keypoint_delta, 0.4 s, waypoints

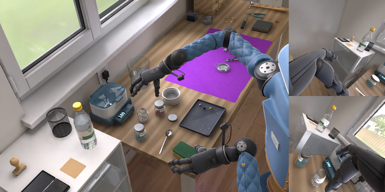R -89 946 1076, -35 93 -7, -91 -36 -19, 96, tips 17 -11 122, 29 104 124, 6 105 125, -13 40 67. L 56 938 708, -52 59 62, 77 0 64, 96, tips 17 13 122, 29 -106 123, 6 -107 125, -13 -40 67. Camera 1847, -6 66 74, 100 10 0

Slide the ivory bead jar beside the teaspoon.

R437519477559475513605556520t500518502i499484501m500483500r500500500 L499501500500500500500500500t500500500i500500500m500500500r500500500
